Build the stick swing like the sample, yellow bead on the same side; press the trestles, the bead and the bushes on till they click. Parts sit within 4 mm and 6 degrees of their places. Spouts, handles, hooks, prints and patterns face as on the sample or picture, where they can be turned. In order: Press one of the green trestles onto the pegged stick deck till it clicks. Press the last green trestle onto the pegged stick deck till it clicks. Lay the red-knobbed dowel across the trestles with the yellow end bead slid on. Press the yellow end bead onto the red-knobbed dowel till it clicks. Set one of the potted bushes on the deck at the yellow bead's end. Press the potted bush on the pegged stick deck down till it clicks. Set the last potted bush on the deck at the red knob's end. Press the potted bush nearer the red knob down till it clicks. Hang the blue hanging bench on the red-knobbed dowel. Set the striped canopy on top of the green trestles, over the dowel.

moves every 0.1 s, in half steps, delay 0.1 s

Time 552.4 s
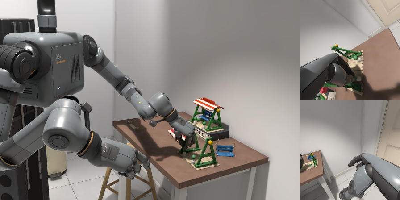C517 R491598414521577561595500468050t517501624i528592625m506544575r487540567e389608429 L544632520516594529410502544000t516458623i524447625m506447624r487459561e472590597

L500530503t507464480i498521490m500516491r500499498
L498536504t506468483i498519491m500512493r500499497
L498542504t506473487i499516493m500509495
L499546506t505478489i499513494m500507496r500500499
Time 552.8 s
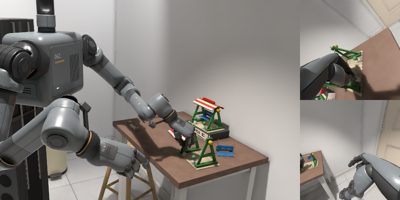C517 R491598414521577561595500468050t517501624i528592625m506544575r487540567e389607429 L544633520518594529410504544000t515456623i524449625m506450622r487458559e471590597

L499546506t504482493i499511496m500505498r500500501
Lt504487495i499508497m500502499r500501502
L499546506t503492498i500506498m500500501r500501502
Lt503495498i500504498m500499501r500501503
hold
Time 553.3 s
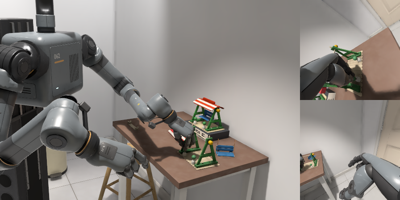C517 R490598414521577561595499468050t517501624i528592625m506544575r487540567e389608429 L544633520519594529410504544000t515457623i524449625m506449622r487459560e471591597

hold
L499520506e502496506
L499496506t503494499r500500502
L501480502
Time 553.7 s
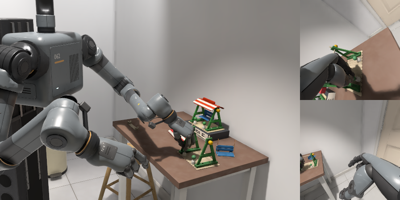C517 R491598414521577561595500468050t517501624i528592625m506544575r487540567e389608429 L544633520518594529410503544000t515457622i524448625m506449622r487459562e472590597

L499468496
L493454491t502493498
L491446489t502492497i500506498m500502499r500500499
L496444488t502491497
